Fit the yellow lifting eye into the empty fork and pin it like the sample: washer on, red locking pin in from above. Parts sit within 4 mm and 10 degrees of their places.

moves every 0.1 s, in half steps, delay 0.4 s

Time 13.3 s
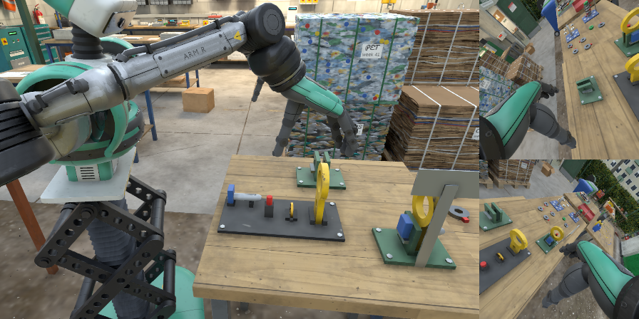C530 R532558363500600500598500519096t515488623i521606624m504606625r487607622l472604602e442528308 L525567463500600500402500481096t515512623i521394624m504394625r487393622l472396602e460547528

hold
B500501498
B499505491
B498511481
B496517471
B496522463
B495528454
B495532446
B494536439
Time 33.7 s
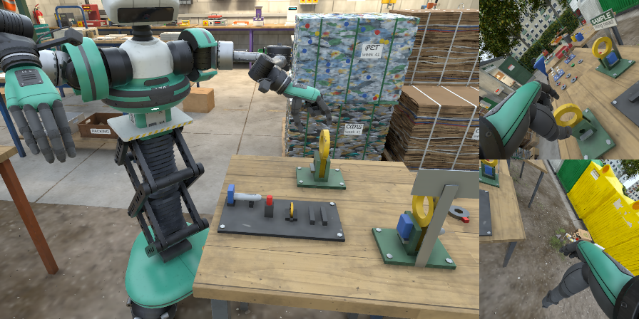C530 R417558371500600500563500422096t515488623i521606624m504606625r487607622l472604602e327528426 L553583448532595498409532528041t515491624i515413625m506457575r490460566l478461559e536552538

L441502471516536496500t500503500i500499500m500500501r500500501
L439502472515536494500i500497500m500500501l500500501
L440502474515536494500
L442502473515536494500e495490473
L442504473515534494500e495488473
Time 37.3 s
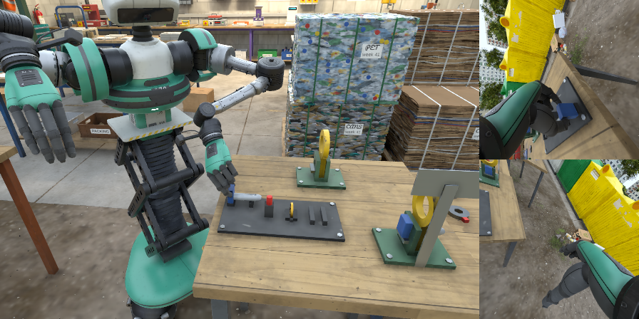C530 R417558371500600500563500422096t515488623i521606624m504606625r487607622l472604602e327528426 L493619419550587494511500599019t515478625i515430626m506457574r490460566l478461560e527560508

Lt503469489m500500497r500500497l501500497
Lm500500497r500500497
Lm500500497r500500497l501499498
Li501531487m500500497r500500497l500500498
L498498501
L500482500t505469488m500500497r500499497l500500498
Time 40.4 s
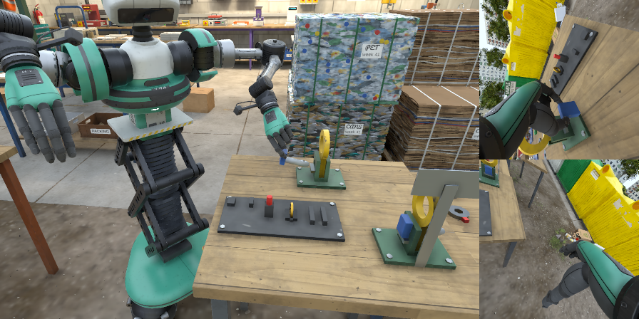C530 R417558371500600500563500422096t515488623i521606624m504606625r487607622l472604602e327528426 L535610457549587494511500599016t518475624i518433625m506455563r490458556l478458551e534552564

L517508498
L517514498
L520516498
L533510498
L545502496
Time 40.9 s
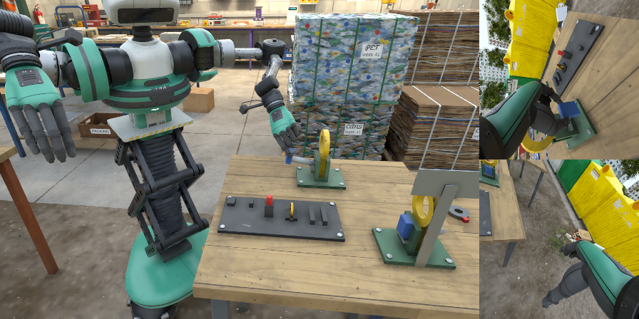C530 R417558371500600500563500422096t515488623i521606624m504606625r487607622l472604602e327528426 L539608456549587493511501599016t518475624i518432625m506455563r490458556l478458551e534552565

L552498494
L547498495
L538498498
L528498496
L521498497
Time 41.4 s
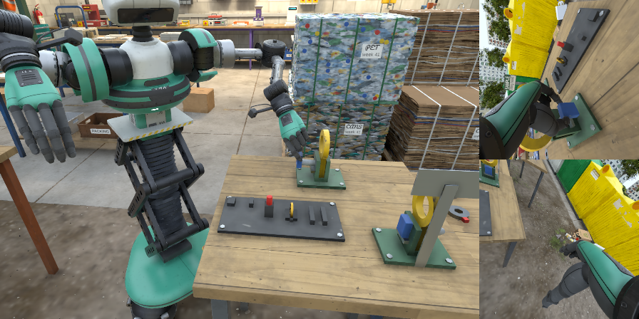C530 R417558371500600500563500422096t515488623i521606624m504606625r487607622l472604602e327528426 L547611455550587493511501599016t518475624i518433625m506455563r490458556l478458551e534552564

L517498498
hold
hold
L503498501
hold
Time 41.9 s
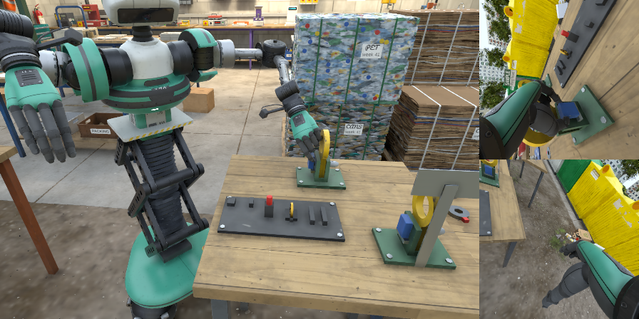C530 R417558371500600500563500422096t515488623i521606624m504606625r487607622l472604602e327528426 L557611454550587493511501599016t518475624i518433625m506455563r490458556l478458551e534552563

hold
L501500502t500484496i500516495
Lt499500500i500501500
L500500500t500501500i500499500
L498498501t500501500i500498500
L483486502t500501500i500498500
L465472499500500504500t500502500i501498500
L454468470499500514500t499509499i500491500m500501504r500500503l500501503
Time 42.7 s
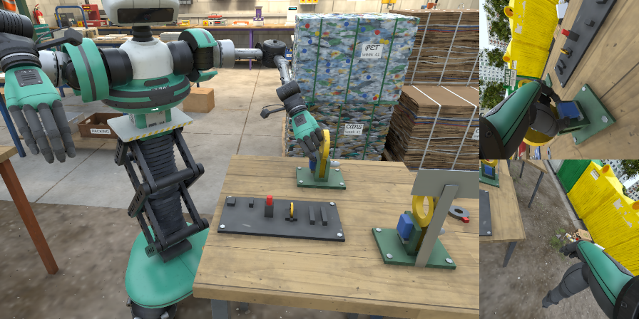C530 R417558371500600500563500422096t515488623i521606624m504606625r487607622l472604602e327528426 L557611454550587493512501599017t519476624i518432625m506455563r490458556l478458551e534552563

L455474438498502526500t497513500i498486500m500500506r500501504e513488445
L463480411496504534500t497511500i497488500m500500506r500502507l501502506e515488419
L470486400496504539500i498494500m500500506l501501503
L472490399494504540500m500501505r500500504
L472490399494502540500i499500500r500500502l500500502
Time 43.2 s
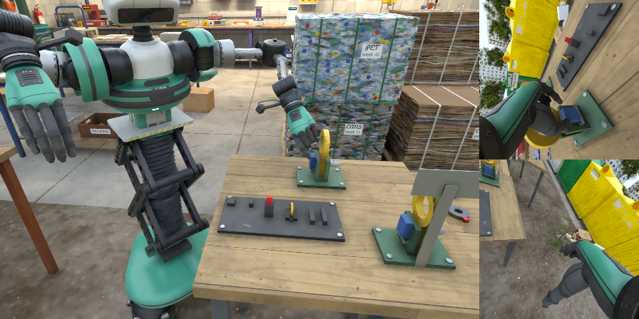C530 R417558372500600500563500422096t515488623i521606624m504606625r487607622l472604602e327528426 L551607452546588493511502599024t519481624i519427626m506456564r490458557l478459551e534552562

L471494402494502540500t499500500m500500502r500500502
L472506403494504540500r500500502
L474528411494504535500l501500502
L478546423496502530500
L485550447495500521500
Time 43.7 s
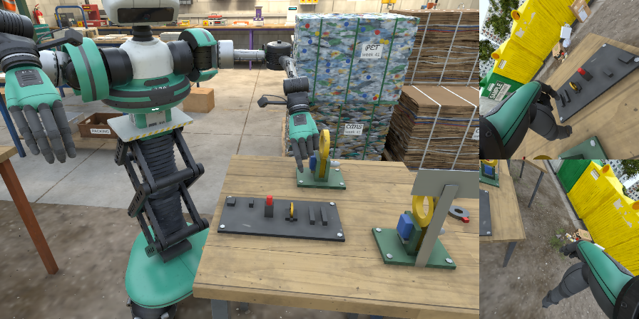C530 R417558371500600500563500422096t515488623i521606624m504606625r487607622l472604602e327528426 L542604427515598489512509599041t516492624i516415626m506457573r490460564l478460557e537551540

L492542468496500514500
L498524488
hold
L501500502
hold
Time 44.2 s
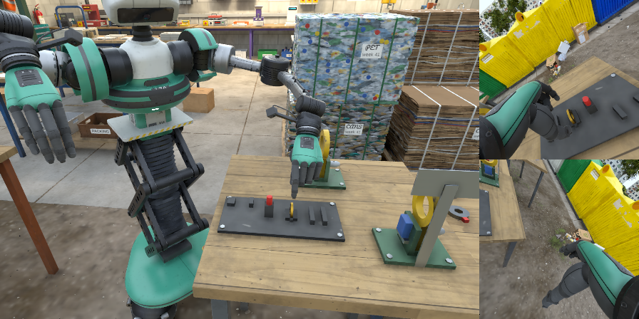C530 R417558371500600500563500422096t515488623i521606624m504606625r487607622l472604602e327528426 L535610407487598486511515598040t515492624i515415626m506456574r490460566l479461559e531560518

hold
L500500500
hold
hold
L500520500t500496500i500504500e498502496
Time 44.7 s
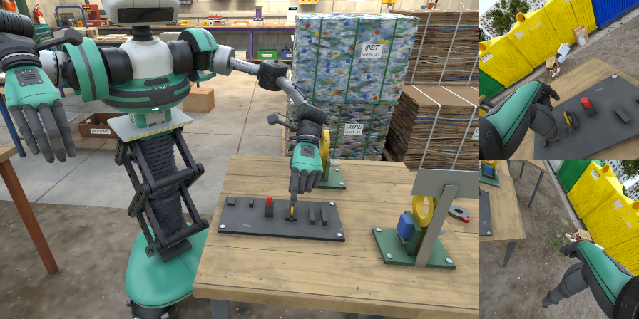C530 R417558371500600500563500422096t515488623i521606624m504606625r487607622l472604602e327528426 L534614404483597484511517598040t515492624i515415626m506456574r490460566l479461559e530563516

L503542501
L503554501t500496500i500504500
L502548499501500497500t500496500i500505500
L500528500i500505500
L500510500t500497500i500505500
Lt500496500i500506500
Lt500496500i500506500
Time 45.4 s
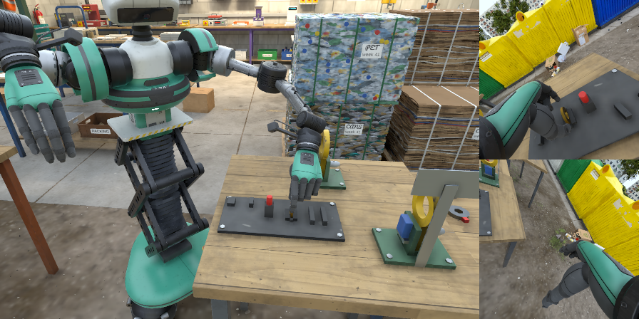C530 R417558371500600500563500422096t515488623i521606624m504606625r487607622l472604602e327528426 L535621404483597485510517598035t515488624i515419626m506456574r490460566l479461559e529565515

Lt500496500i500506500
Lt500496500i500501500
Lt500495500
Lt500498500i500506499
Lt501494499i501511498m500500498r500500498l500500499
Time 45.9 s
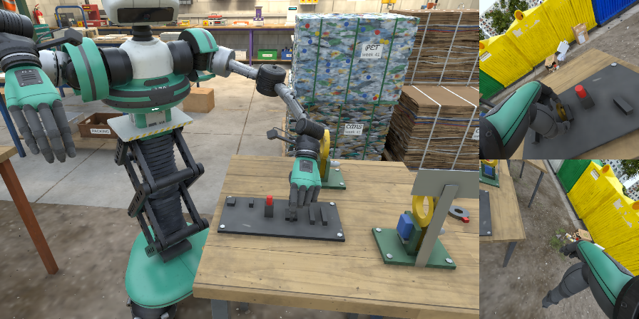C530 R417558371500600500563500422096t515488623i521606624m504606625r487607622l472604602e327528426 L535625404484598485511517598026t515482624i515427626m506456574r490460566l479461559e528567514

Lt500493498i501513497m500500497r500500497l500500497
Lt500492499m500500497l501500497
Lt500491499m500500497r500500497
Lm500500497r500500497l501499498
Lm500500497l500500498
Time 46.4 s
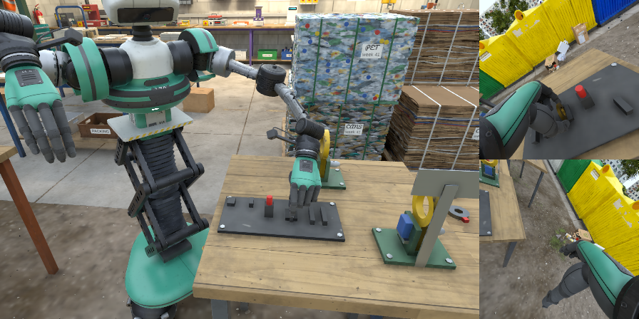C530 R417558371500600500563500422096t515488623i521606624m504606625r487607622l472604602e327528426 L535625404484598485511517598023t515480625i515428626m506457574r490460566l479460559e528567514

L501496502m500500497r500500497l500500498
L501478502
L505454502m500500497r500499497l500499498
L519434506498500496500
L537430514499498494500
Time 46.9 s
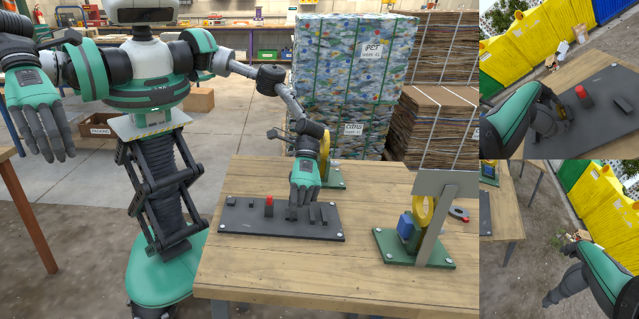C530 R417558371500600500563500422096t515488623i521606624m504606625r487607622l472604602e327528426 L535625404484598485511517598022t515480625i515429625m506456568r490460561l479460555e528567514

L567448523498498488500t501490498m500499498r500499498l500499498e512470518
L591474528498498483500e509480516
L605492534498496480500
L604496536498496480500r500498499
L598498546499498485500
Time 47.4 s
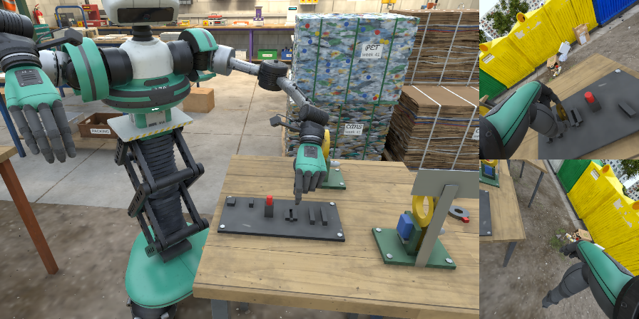C530 R417558371500600500563500422096t515488623i521606624m504606625r487607622l472604602e327528426 L538615405486598484511517598023t515481625i515430625m506456565r490459558l478459553e530562517

L592500559500498491500
L583502576500500500500
L570504587500502509500e508502532
L557508599502502517500e509502536
L542508602503504521500e508502535
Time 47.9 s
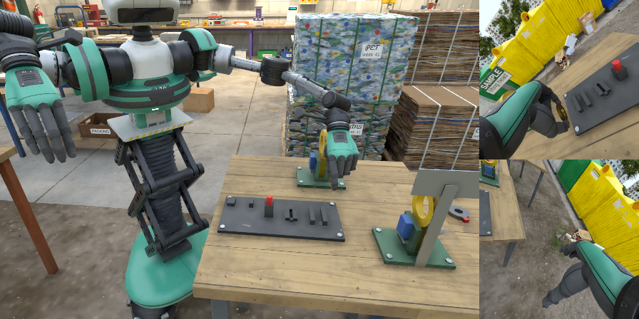C530 R417558371500600500563500422096t515488623i521606624m504606625r487607622l472604602e327528426 L565610414502598482511517598023t515481624i515430625m506455563r490457556l478458551e532560520

L530516600504504523500
L519524588503504519500
L503528564502502512500
L494526540
L492516518
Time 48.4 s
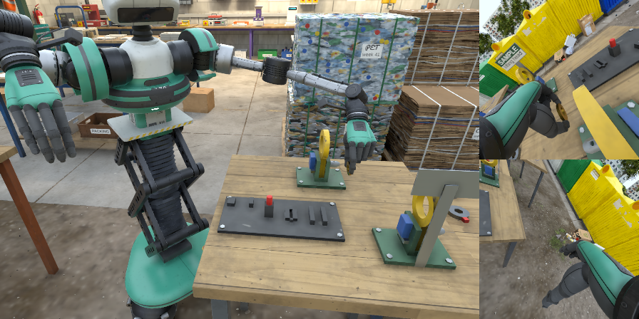C530 R417558371500600500563500422096t515488623i521606624m504606625r487607622l472604602e327528426 L580611434496598483511517598023t515481624i515430625m506455563r490457556l478458551e534561529

hold
hold
hold
L500500500
hold
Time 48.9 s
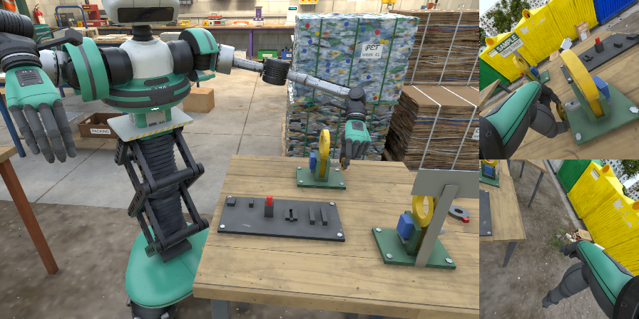C530 R417558372500600500563500422096t515488623i521606624m504606625r487607622l472604602e327528426 L582617452484597484511517598023t515481624i514430625m506455563r490457556l478458551e535564537

hold
L492498498500502500500t500490498
L486496496500504500500
L480496497
L478498501
L475500505
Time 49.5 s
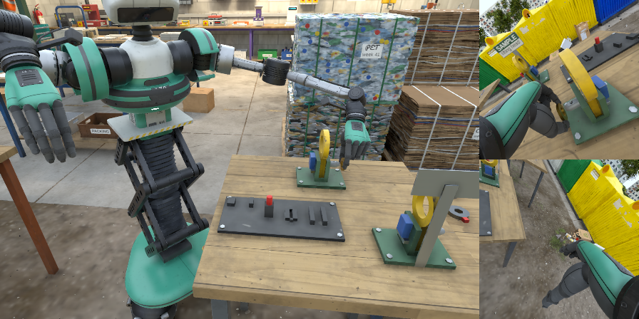C530 R417558371500600500563500422096t515488623i521606624m504606625r487607622l472604602e327528426 L582617452484597485511517598023t515481624i514430625m506455563r490457556l478458551e535564537

L475500505
L475498505
L476498502
L485498501
hold
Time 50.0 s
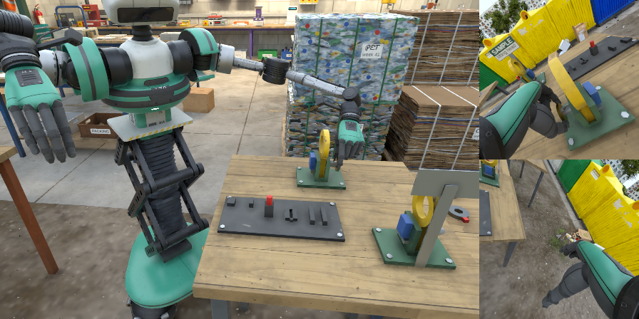C530 R417558371500600500563500422096t515488623i521606624m504606625r487607622l472604602e327528426 L577617451484598485512517598023t515481624i514430625m506455563r490457556l478458551e535564542

hold
hold
Lt500495499i501505499
L498500501t500501500i500501500
Li500499500
Lt500501500i500498500
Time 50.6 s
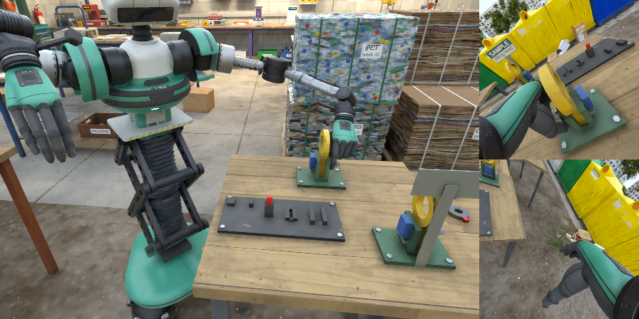C530 R417558371500600500563500422096t515488623i521606624m504606625r487607622l472604602e327528426 L573617452484598485512517598023t515481624i514430625m506455563r490457556l478458551e535564546

L504498500t500501500i500498500
L511498499t500503500i500497500
L514500497t500504500i500494500m500501504r500502504l500501503
L513500499t500502500m500501507
Lt501500500m500501507r500502507l501502506
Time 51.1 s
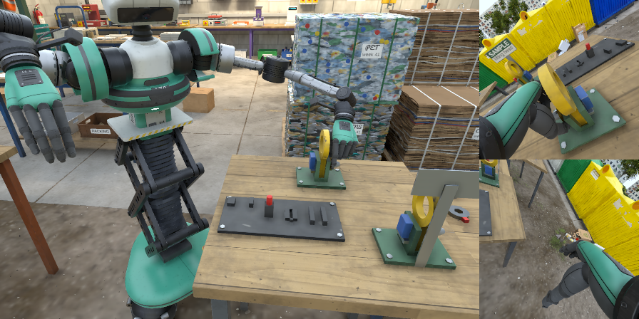C530 R417558371500600500563500422096t515488623i521606624m504606625r487607622l472604602e327528426 L572617452484597485512517598026t514483624i514428625m506455563r490457556l478458551e535564546

L504498500m500500506
Lm500500504r500500504l500500503
Lm500500503r500500502l500500502
Lt500497500i501503500r500500502l500500502
L498500501500498500500t500491500i501509500l501501502
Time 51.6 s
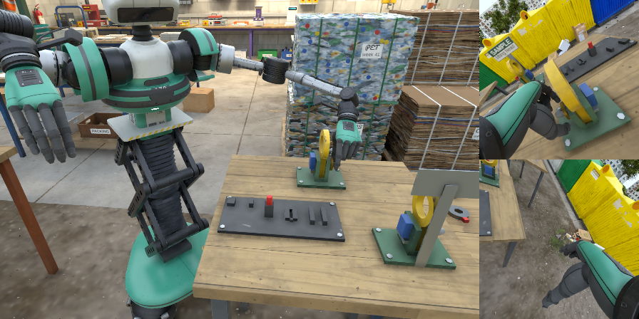C530 R417558371500600500563500422096t515488623i521606624m504606625r487607622l472604602e327528426 L575617452483597485512517598031t514486624i514422625m506457569r490459560l478460555e535565544

L496498502t500498500i500502500
Lt500494499i500506499m500500498r500500499l500500499
Lt500498500i500504500m500500501r500500501l500499500
L497500499t500497500m500500501l500500501
L493500499t500498501i500503501l500500501
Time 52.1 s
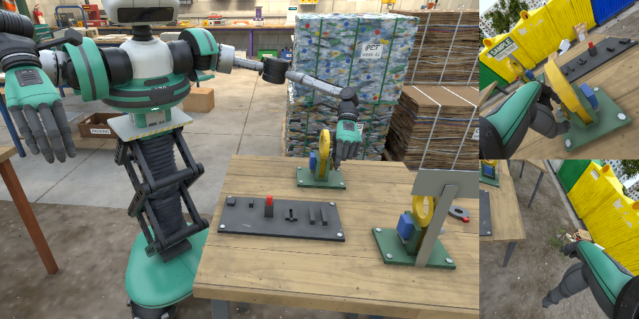C530 R417558371500600500563500422096t515488623i521606624m504606625r487607622l472604602e327528426 L575617452484597485512517598023t515480624i515427625m506457574r490459565l479461559e535565544

L491500500t500497500i500502500
L492500502t500497500i500504499m500500499r500500499l500500499
Lt500495499i500506499m500500497r500500497l501500497
Li500504499
Lm500500497r500500497l501500497
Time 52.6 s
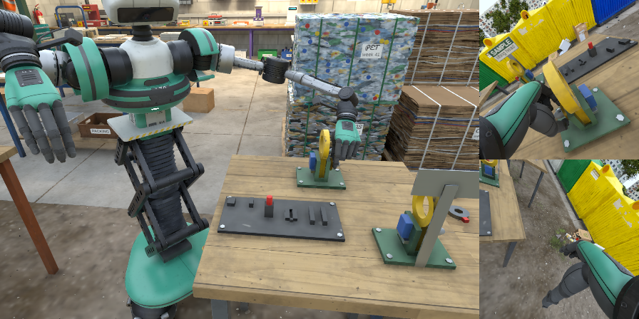C530 R417558371500600500563500422096t515488623i521606624m504606625r487607622l472604602e327528426 L574617452484597485511517598018t515477624i515431626m507457574r490459566l479461560e535564545

Lm500500497r500500497
L502496499m500500498
L511482496t500501500i500498500m499500500r499500500
L525464491501500497500t500505501i499493501m500500502r500500502l500500502
L530450476502500495500t500508501i499490501m500500502r500499503e504476461
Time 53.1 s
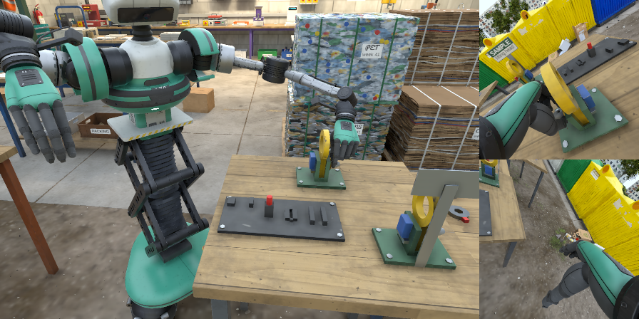C530 R417558371500600500563500422096t515488623i521606624m504606625r487607622l472604602e327528426 L574617452484597485512517598011t515472624i515436624m507457571r490459563l479461556e535564546

L528448460502498492500m500500502r500499503e503472448
L508458427503498485500i500496500m500500502r500500502l500500502e499474439
L487474402504496477500m500500502
L469484389504496475500m500500502r500501501
L461486391504496475500
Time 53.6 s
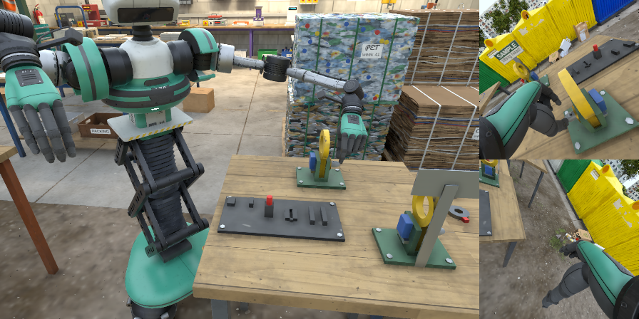C530 R417558372500600500563500422096t515488623i521606624m504606625r487607622l472604602e327528426 L579610449486598485512516598020t515478624i515428625m507457571r490459564l479461558e535562541

L443486401506496481500
L426486415506498490500
L408490436506500499500e491482471
L397492454507500508500e494482485
L391494468507500512500
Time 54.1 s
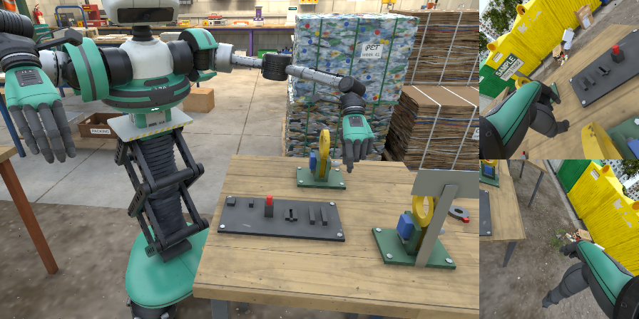C530 R417558371500600500563500422096t515488623i521606624m504606625r487607622l472604602e327528426 L574604424504599489511510599024t515480625i515426625m506457574r490460566l479461559e534557524

L390496474507500517500
L392496477507500517500
L392498477507500517500
L394504478506502515500e491496480
L405514481505502513500e491498480
